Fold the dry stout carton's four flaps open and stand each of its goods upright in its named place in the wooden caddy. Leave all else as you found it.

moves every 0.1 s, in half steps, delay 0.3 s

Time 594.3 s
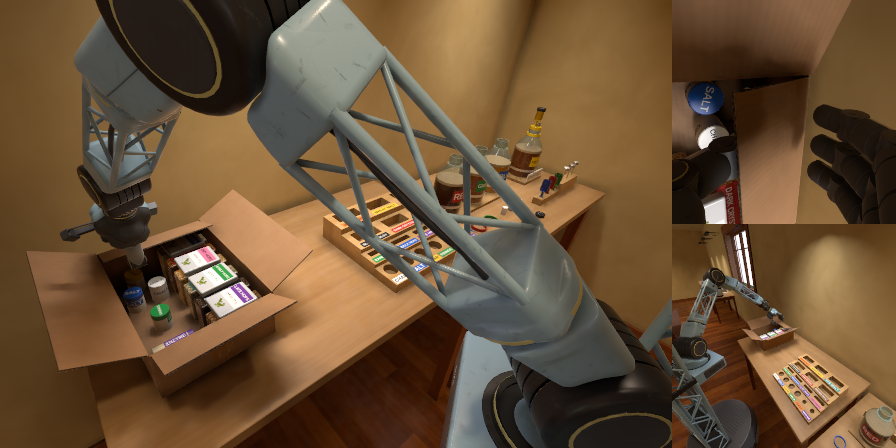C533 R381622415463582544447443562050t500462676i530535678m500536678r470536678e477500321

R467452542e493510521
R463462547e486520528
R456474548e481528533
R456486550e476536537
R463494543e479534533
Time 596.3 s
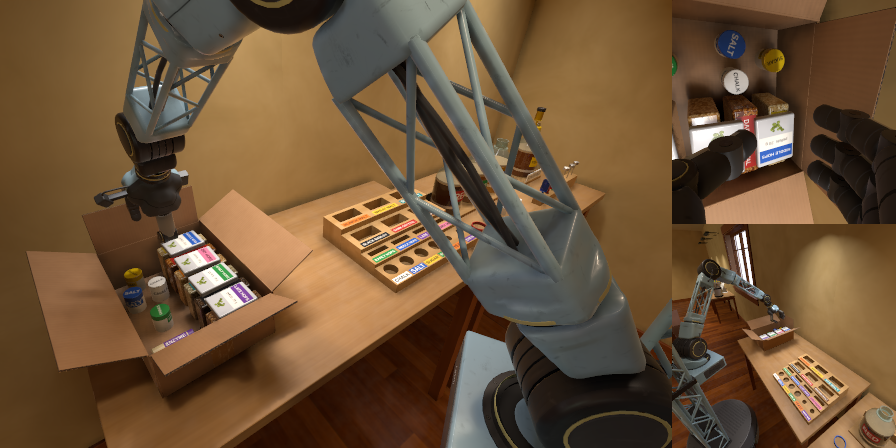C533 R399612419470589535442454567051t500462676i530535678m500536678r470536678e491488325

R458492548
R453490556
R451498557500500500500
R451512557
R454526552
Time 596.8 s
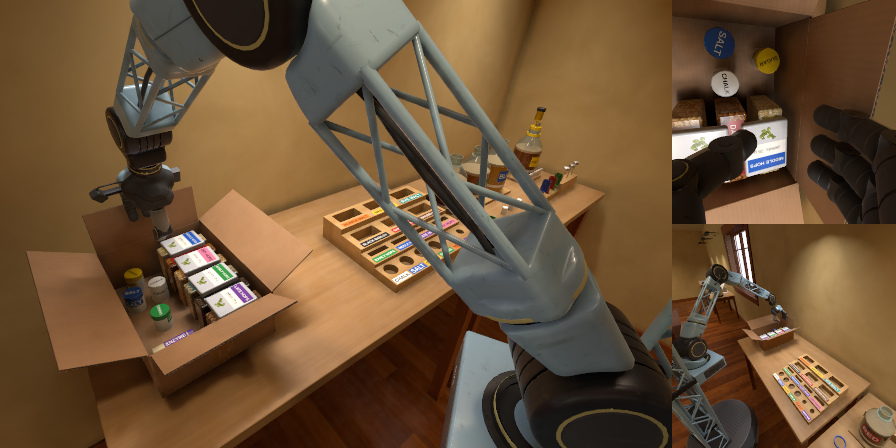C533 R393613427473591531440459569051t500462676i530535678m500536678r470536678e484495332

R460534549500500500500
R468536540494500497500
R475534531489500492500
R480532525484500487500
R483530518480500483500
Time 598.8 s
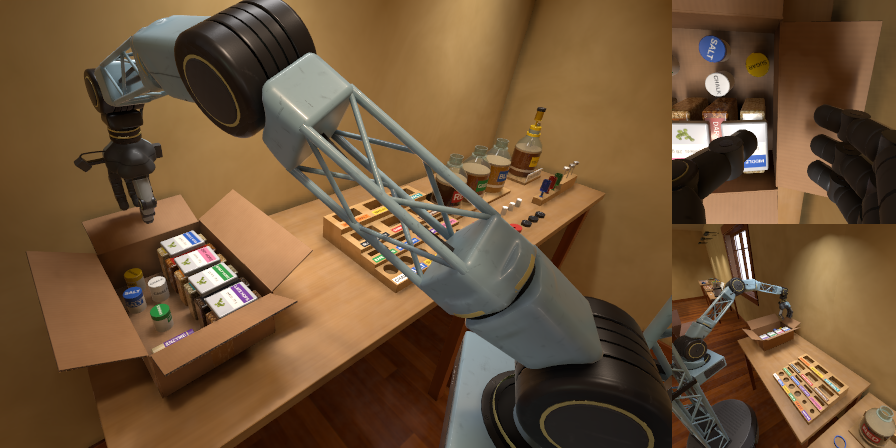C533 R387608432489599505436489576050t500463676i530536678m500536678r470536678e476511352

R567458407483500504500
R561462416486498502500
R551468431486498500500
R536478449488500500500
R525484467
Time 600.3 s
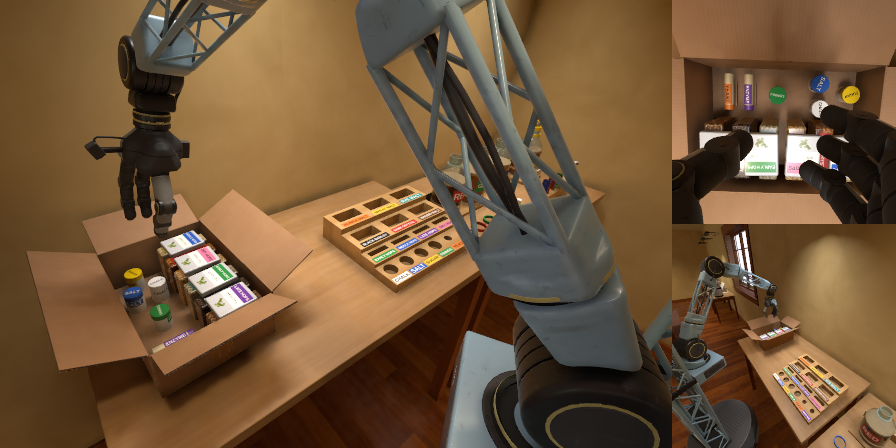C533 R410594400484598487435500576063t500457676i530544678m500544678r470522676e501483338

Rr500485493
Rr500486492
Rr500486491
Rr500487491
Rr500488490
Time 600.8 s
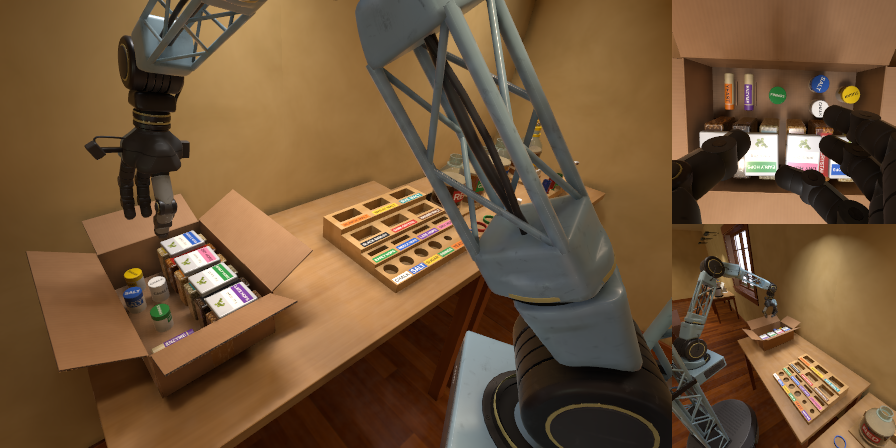C533 R410594400484598487435500576065t500456676i530544678m500544678r470499666e501483338

Rr500488489
Rr500489489
R502502500r500492490
R512514504502498498500r500495492
R523528508505498495500r500497494
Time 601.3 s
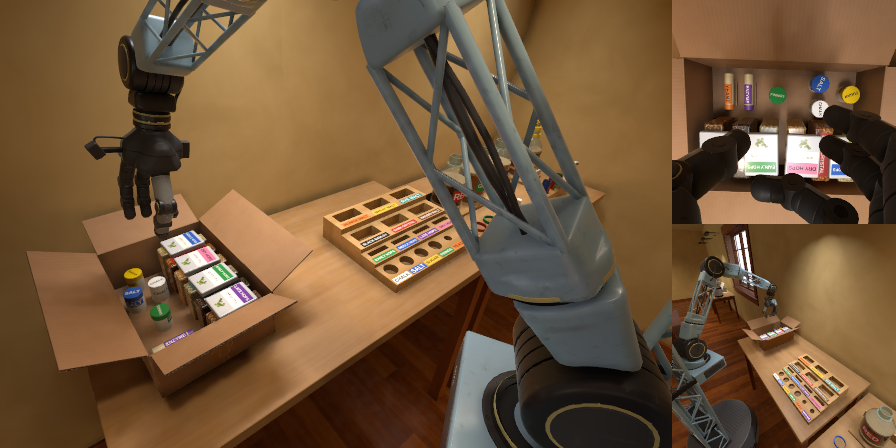C533 R410594400484598487435500576065t500456676i530544678m500544678r470479650e500483338

R539548512505498493500r500498494
R554564516507498491500r500499495
R565578522510496489500r500500495e489508494
R569582523512496488500r500500495
R564578520512496488500r500500495
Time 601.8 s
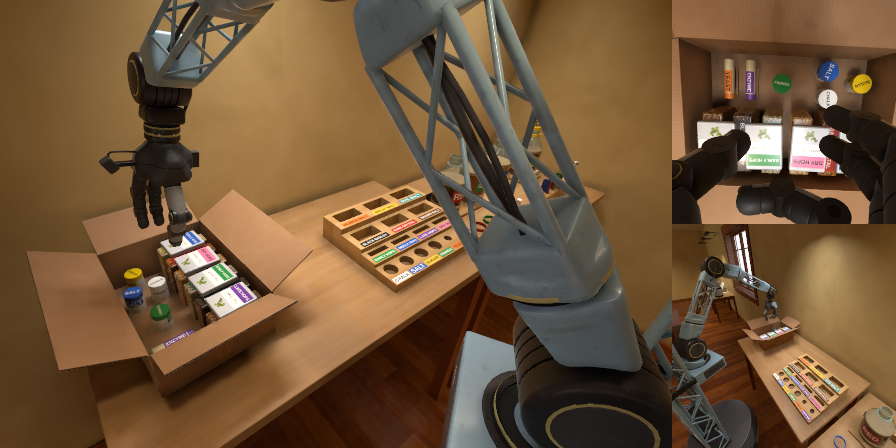C533 R416602402488599489434500575065t500456676i530544678m500544678r470474640e500483338

R558566519510496489500r500500495
R542548515507498491500r500500495
R527534508505498495500r500500495
R514516502r500500495
R506504501502500498500r500500495
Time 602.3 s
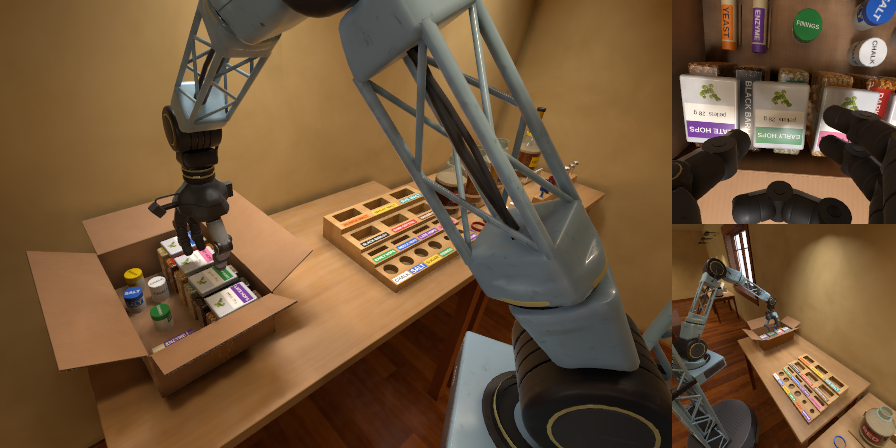C533 R433623408499600498431500573065t500456676i530544678m500544678r470473631e496486338

Rr500501495
Rr500501495
R500502500r500501495
R500512500
R500524500500502500500
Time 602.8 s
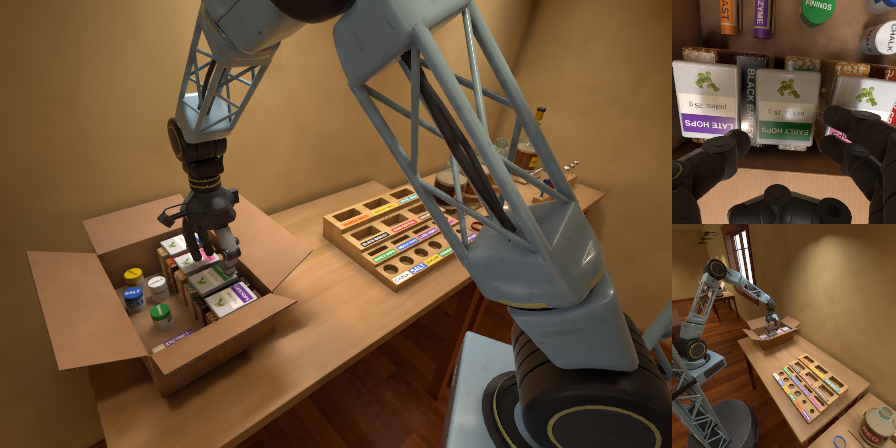C533 R435625408500600500431500572065t500456676i530544678m500544678r470474623e496487338

R500530500
R500528500
R500524498
R500518500
R497510504
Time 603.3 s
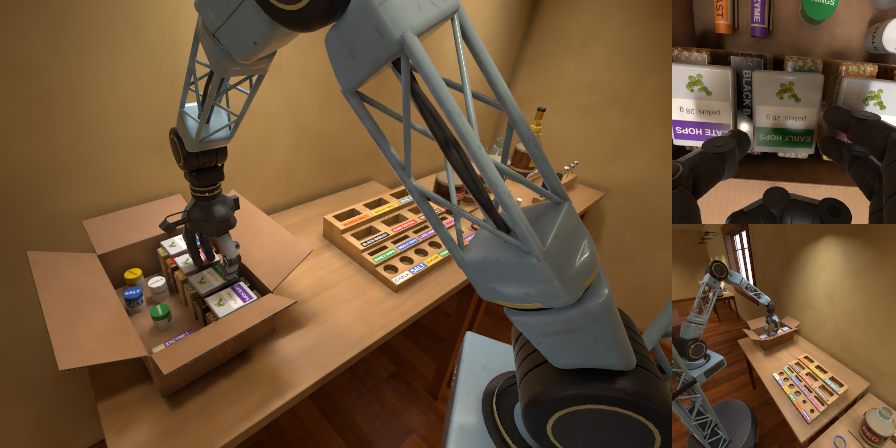C533 R435630408500600500432500573065t500456676i530544678m500544678r470475619e494489339

R493502509t500499500
R490500511t500499500
R490502511t500499500
R493502505t500499500
R498500502
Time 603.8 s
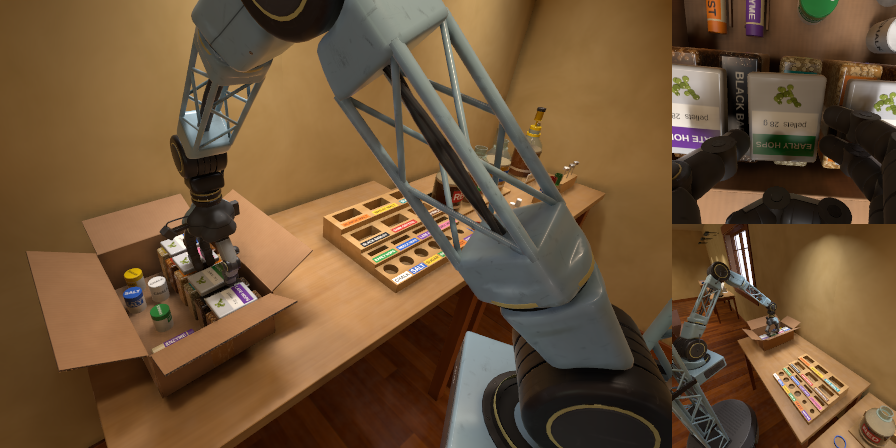C533 R434633409500600500432500573066t500455676i530544678m500544678r470475619e492491340

hold
hold
Rt500493500i500502500m500502500
Rt500491500
Rt500494500
Rt500498500
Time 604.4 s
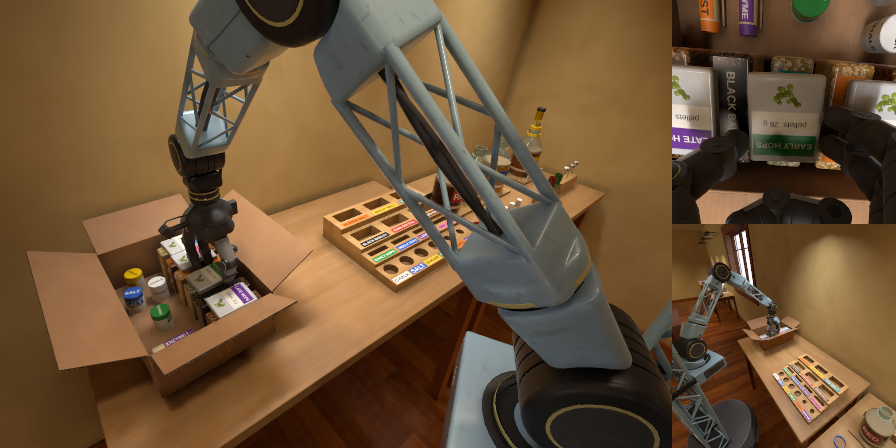C533 R433633410500600500432500573067t500454676i530545678m500545678r470475619e491492341

Rt500501500
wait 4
R500508500
R500514500500498500500
R500512500
hold
R500506500i500502500m500502500
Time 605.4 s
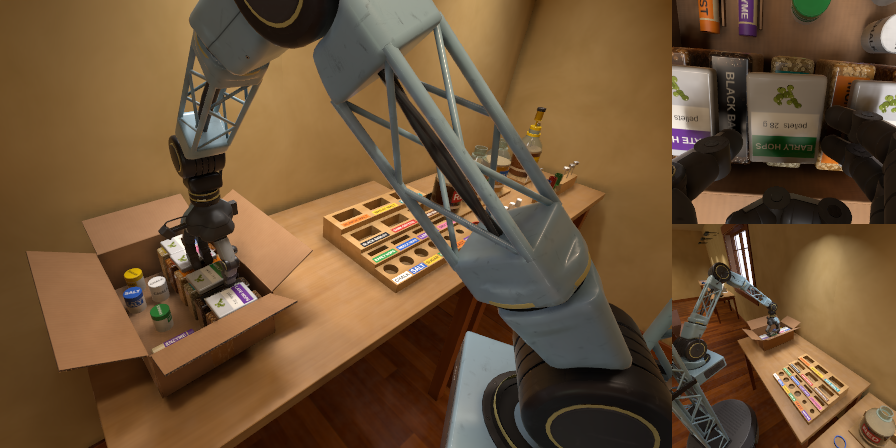C533 R433634411500600500431500573074t500449676i530546678m500546678r470475619e490492342

Ri500503500
Ri500504500m500503500
R500502500i500505501m500504501
R500498500
hold
Ri500497500m500498500
Ri500495499m500496499
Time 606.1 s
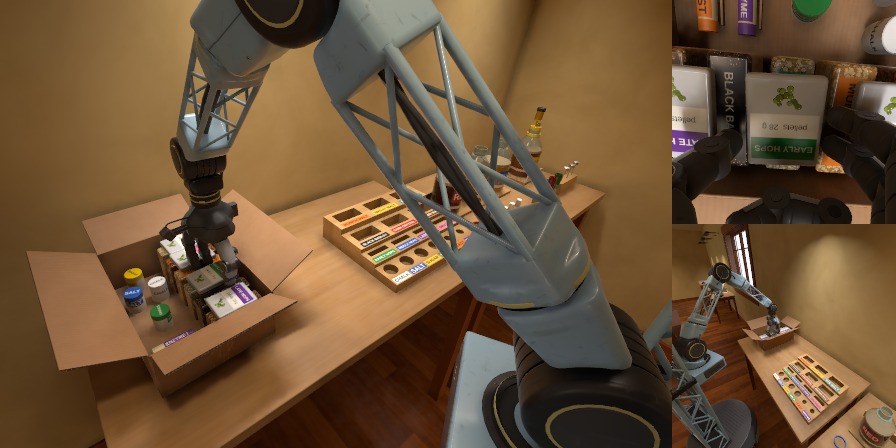C533 R433634410499600500431499572076t500449676i530548678m500547678r470475619e491492342

Ri500494499
Rt500511500i500502500m500492499
Ri500506501m500494500
Rt500510500i500507501m500494501
Rt500511499i500508500
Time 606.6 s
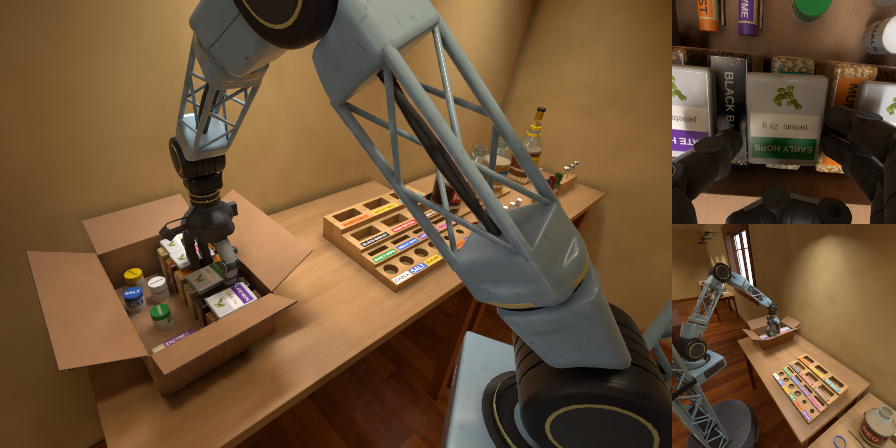C533 R433634410500600500431500572073t500449676i530545678m500545678r470475619e490492342

R500500500t500512499i500508500m500493500
Rt500512498
Ri500500499m500491499
Rt500508499i500497500
hold
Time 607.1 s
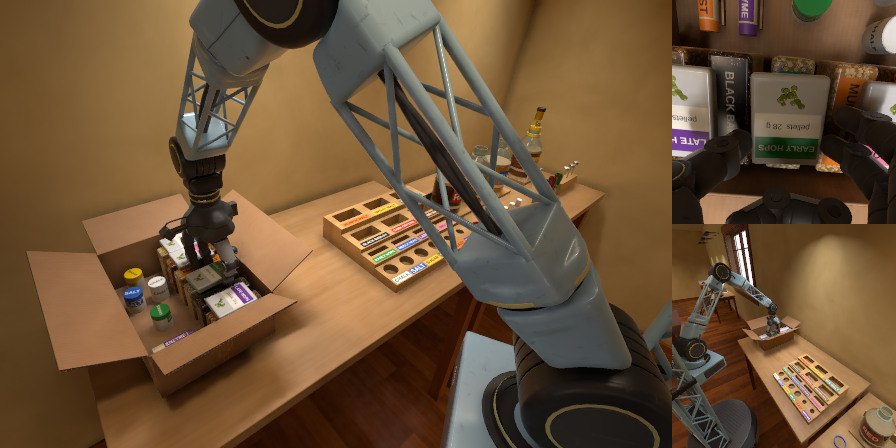C533 R433634410500600500431500572063t500459676i530556679m500545679r470475619e490492342

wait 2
R498488498500488500500
R495478493500474500500
R488472486500456500500
R483476479498444500500
R480480475498436500500
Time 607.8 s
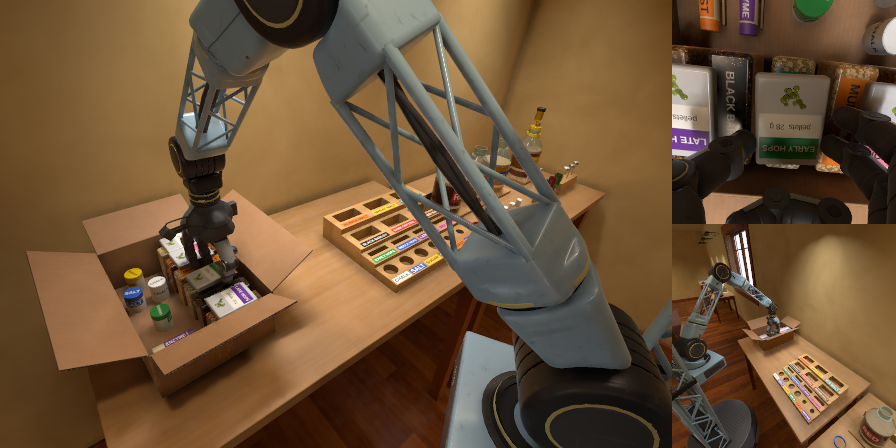C533 R433633410500600500429500570060t500462676i530553678m500545679r470475619e491492342

R476484472498430500500
R474486470500428500500
R474490470500428500500e506494501
R475492468498428500500
R475494468498428500500
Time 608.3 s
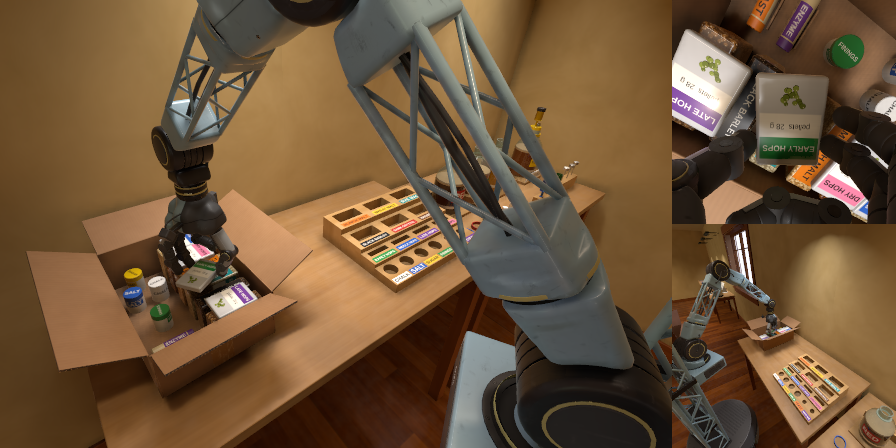C533 R427627404500600500402500519059t500462676i530553678m500544679r470475619e497488343

R474494470500428500500
R472494469500428502500
R473494468498428502500
R474496470498428500500
R475496468500426500500
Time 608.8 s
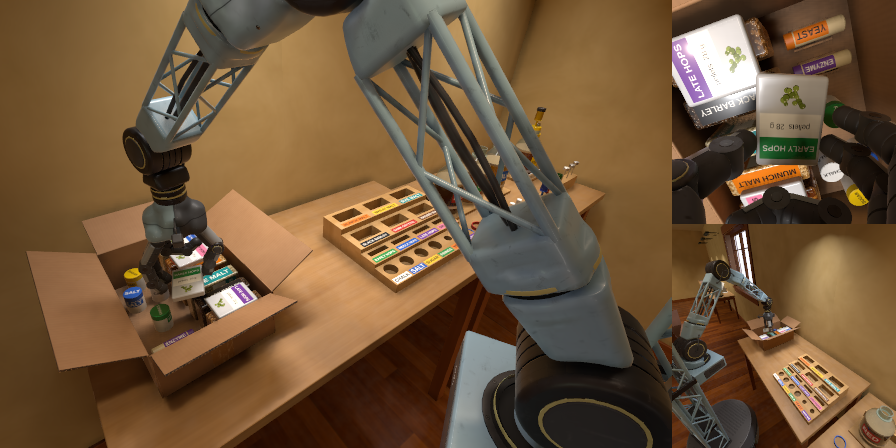C533 R421625396500600500409501459059t500462676i530553678m500544679r470475619e498487344

R473496468500426500500
R473496468498428500500
R474496470498428502500
R475496468498428502500e499506508
R475496468500428500500
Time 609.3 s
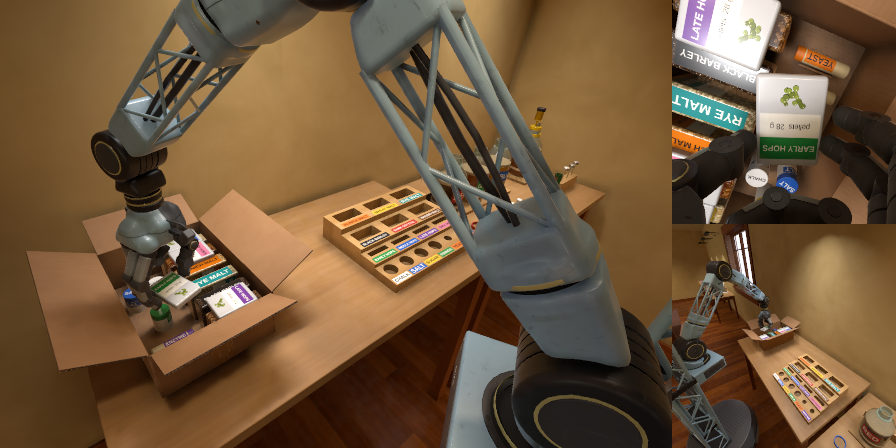C533 R414624388500600500455500411059t500462676i530553678m500544679r470475619e499488348

R473498468500428500500
R474498470500428500500
R476496472498434502500
R478496472498442502500
R485498481500456500500
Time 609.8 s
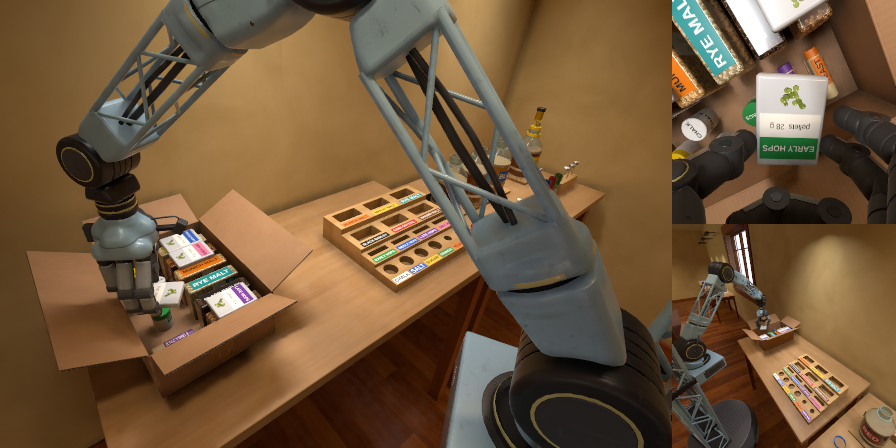C533 R406623378500600500527500404059t500462676i530553678m500544679r470475619e498490351

R490498486500472500500
R495498493500486500500
hold
hold
R507516497500500500500
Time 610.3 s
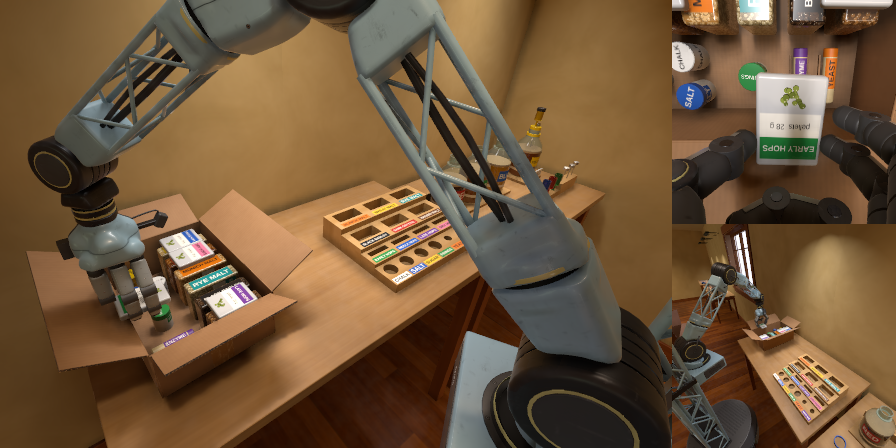C533 R402622373500600500564500423059t500463676i530553678m500544679r470475619e498491354

R511530494500498500500
R510534498
R508530503
R505528505
R504528503
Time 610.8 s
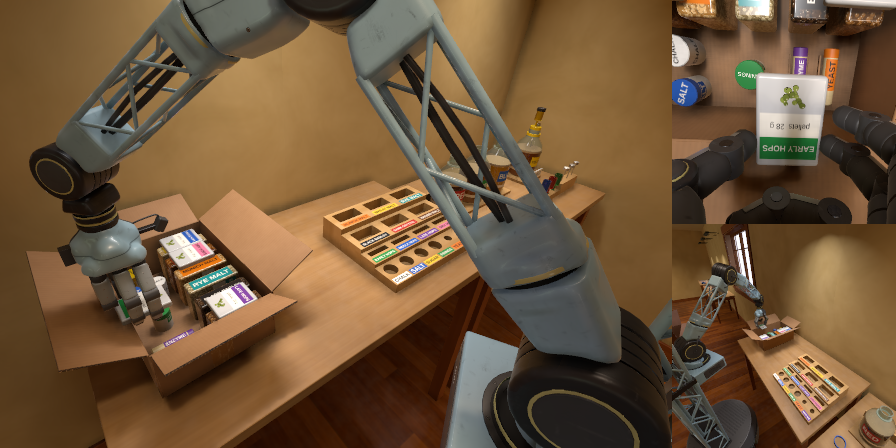C533 R403625372500600500565500424059t500462676i530553678m500544679r470475619e497492354

R504512501
R506490503
R505470505
R506466503
R502476502
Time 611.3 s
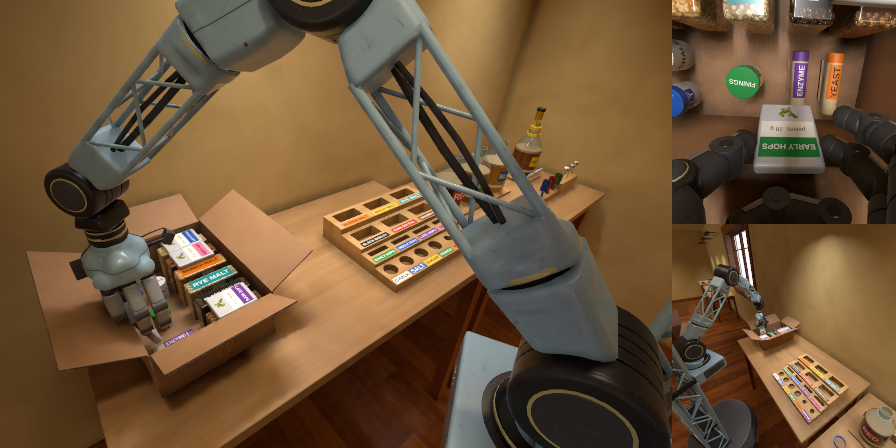C533 R404632373500600500566500425058t500462676i530553678m500544679r470475619e495494356

hold
hold
hold
R502478500
R506454503500504502500
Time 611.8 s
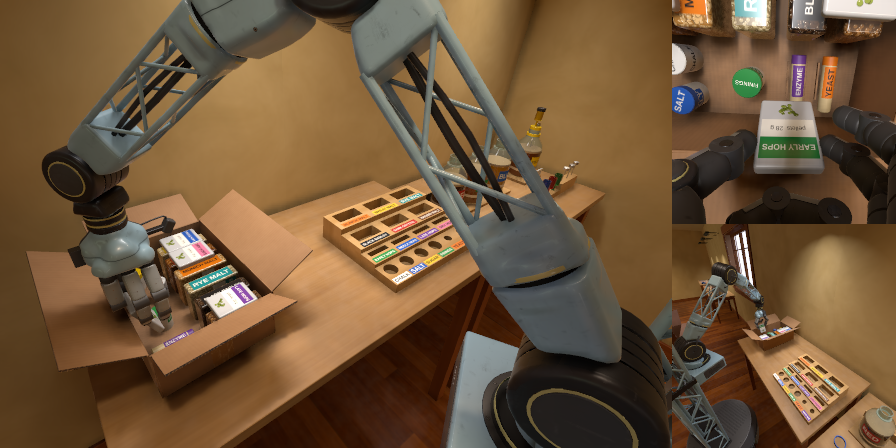C533 R405626374500600500566500425058t500462676i530553678m500544679r470475619e498491355

R520426513499512504500
R541412524497518504500
R567412540497524506500
R587424554499530508500
R602442562499534508500e589444471
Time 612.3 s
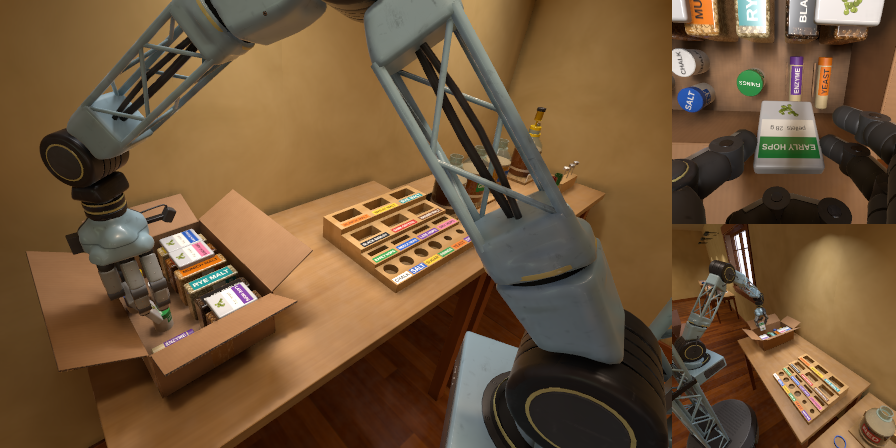C533 R407617375499600500563501422058t500462676i530553678m500544679r470475619e503487353

R609458567499536508500
R611470569498536510500
R613476570498536510500
R613478568501534508500
R613480568501534508500
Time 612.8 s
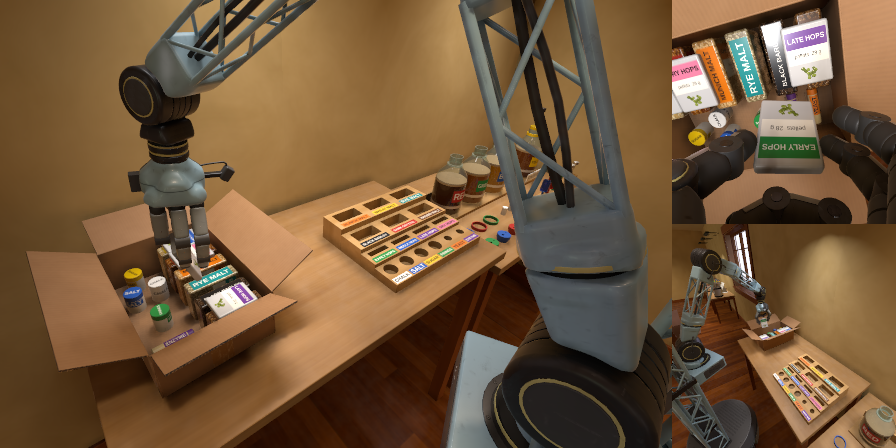C533 R430599389491600500539504408058t500462676i530553678m500544679r470475619e526472347

R613480570499536508500
R615478570499536508500
R613480570501536508500
R613480568500536510500
R613480568500534510500
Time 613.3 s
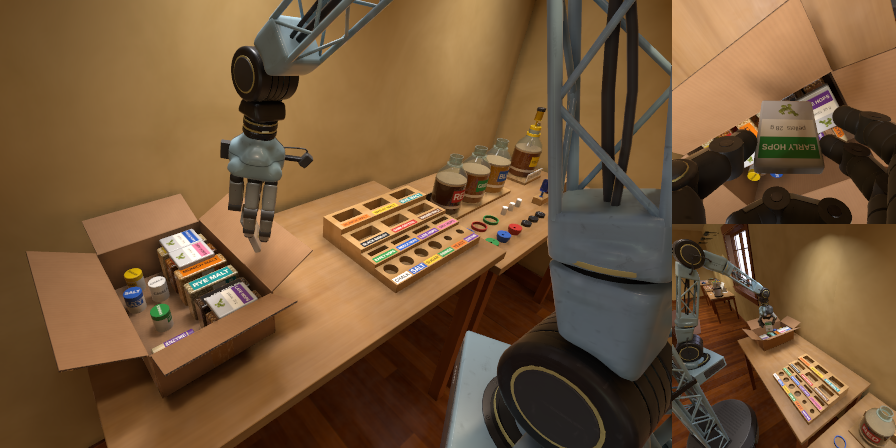C533 R463593410482598504503505400058t500462676i530553678m500544679r470475619e549464339

R613478570501534508500
R611478569501536508500
R611480567499536508500
R611484567499536508500
R611490567501536508500
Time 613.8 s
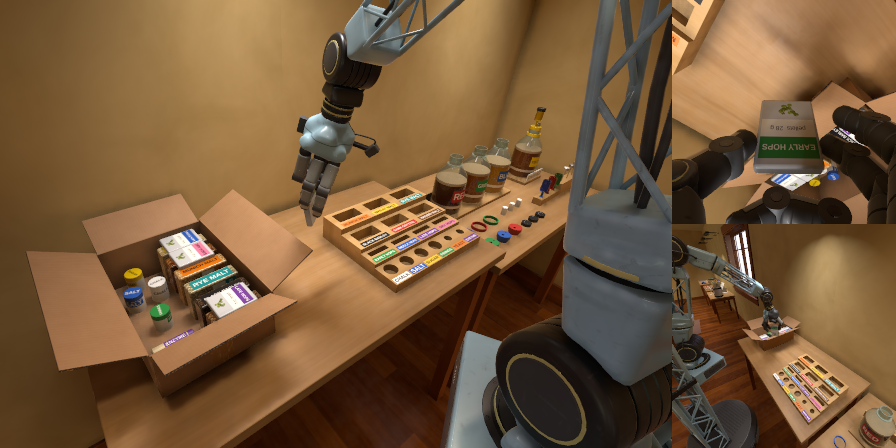C533 R490588427475596511474504404058t500462676i530553678m500544679r470475619e557462334

R606508565501534508500
R598526559501534508500
R583550551503530507500
R567570540503528507500
R546584527501522504500
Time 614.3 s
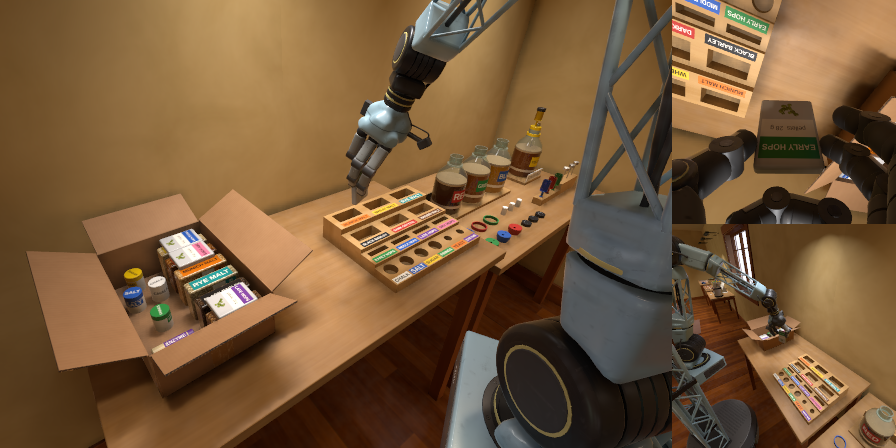C533 R519585445472594519444500417058t500462676i530553678m500544679r470475619e563462335

R532592519502516502500
R517594509502512502500
R508590501504510503500
R500588498502506500500
R498584498502506500500
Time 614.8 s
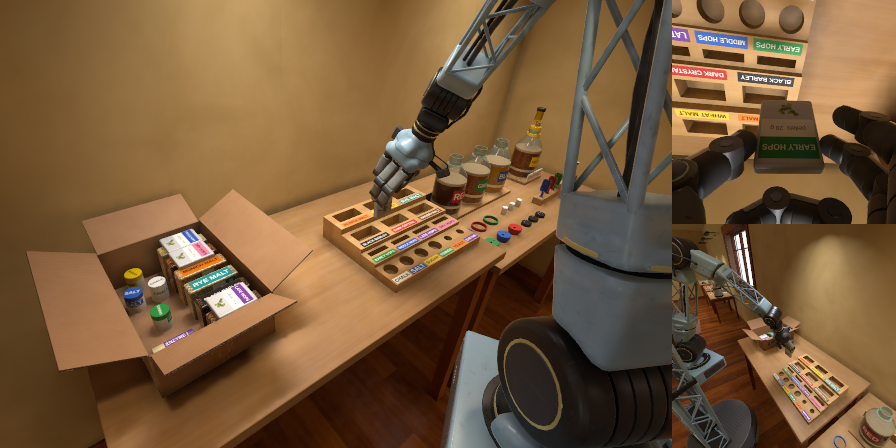C533 R536604455471592526427496432058t500462676i530553678m500544679r470475619e564466350

R496570497502504500500
R500548498e527520536
R500524498e523512520
R500508498500502500500
hold
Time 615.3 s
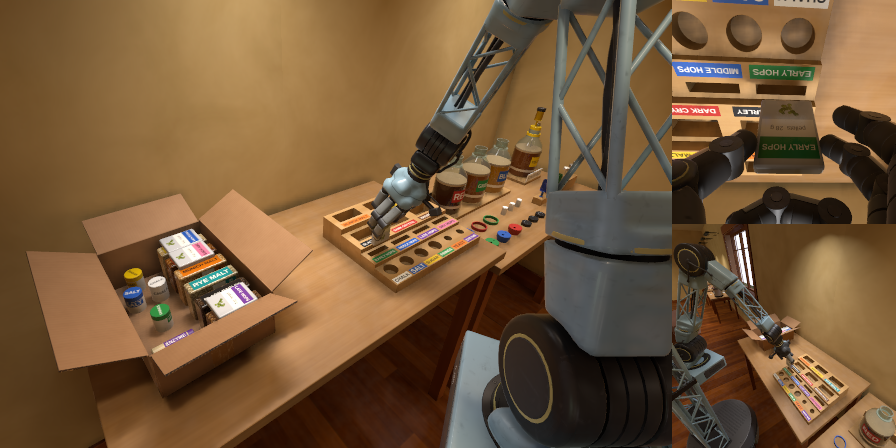C533 R537628456472591529422496437058t500462676i530553678m500544679r470475619e568473367

hold
R500512510502500502500
R499524518504500503500e538518532
R500526514e538518530
R499520504e527512520
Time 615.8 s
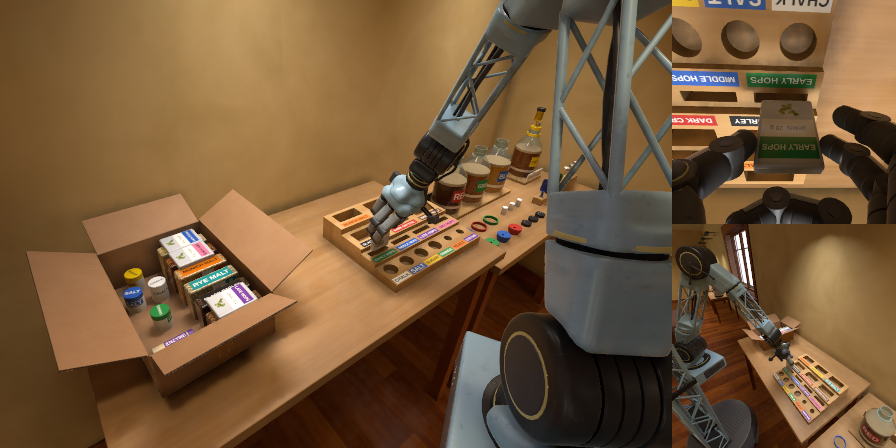C533 R537630456473591530422497438058t500462676i530553678m500544679r470475619e569474368

R498518498e524512518
R500522498e523514520
R502522500e523514522
R498522500e521514521
R500524500
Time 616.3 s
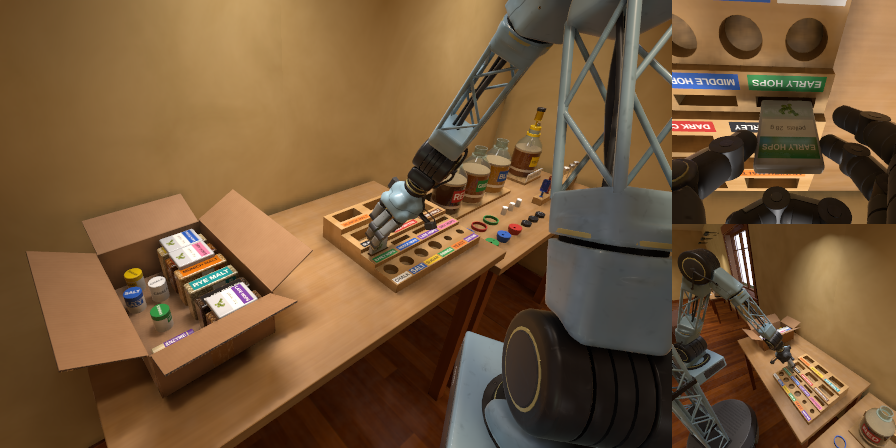C533 R536635458472591531422497438058t500462676i530553678m500544679r470475619e576478375

R500522500
R500512498
hold
hold
hold
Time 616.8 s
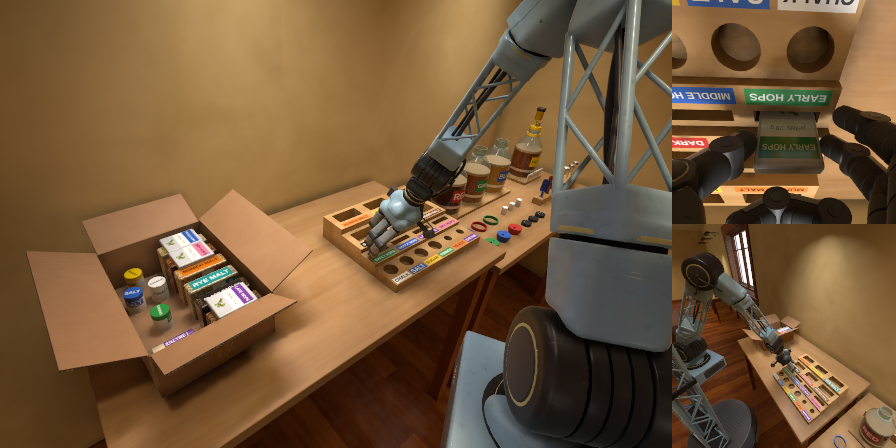C533 R537642458472591531421497438058t500462676i530553678m500544679r470475619e582482381

Rt500489500m500507500
Rt500487501m500508500
Rt500486501m500508500
Rt500488500
Rt500494500m500501500
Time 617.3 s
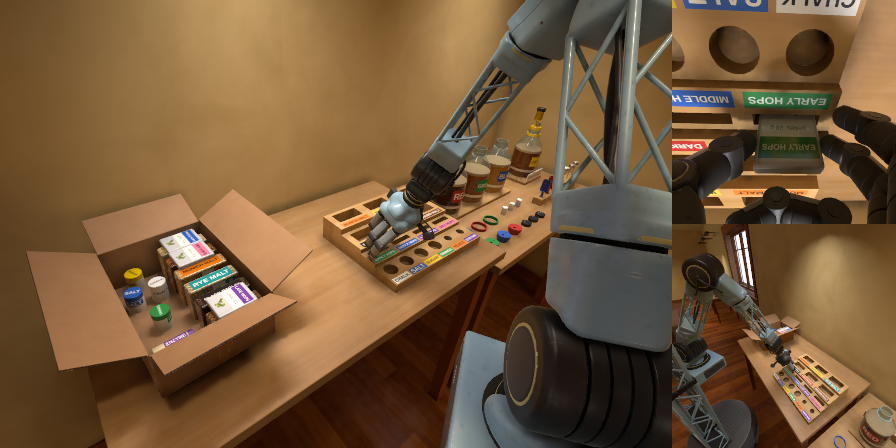C533 R537642458472591531422497438061t500461676i530553678m500545679r470475619e582482381

R500500500t500498499m500499499
Rt500501499
hold
hold
hold
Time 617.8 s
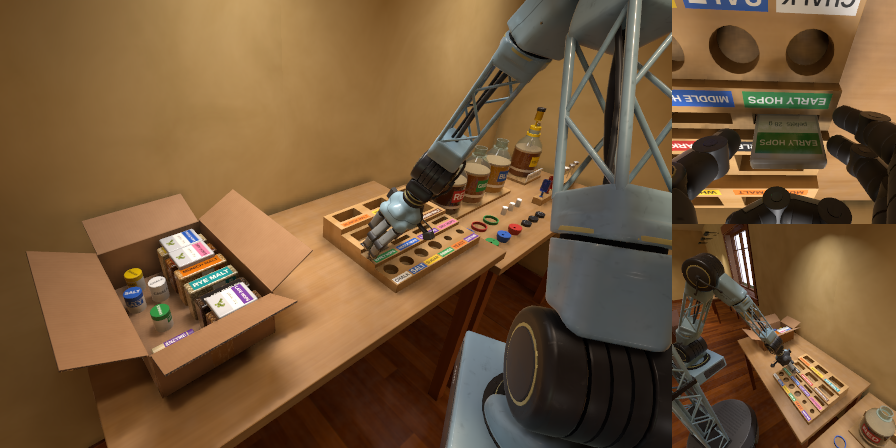C533 R537642458472591531422497438082t500446676i530553678m500551678r470475619e582482381

R500478500500502500500
R496454499498504500500e476472460
R487424492496510499500e458456433
R482408485496516497500e443448412
R467410475494522497500e437450409
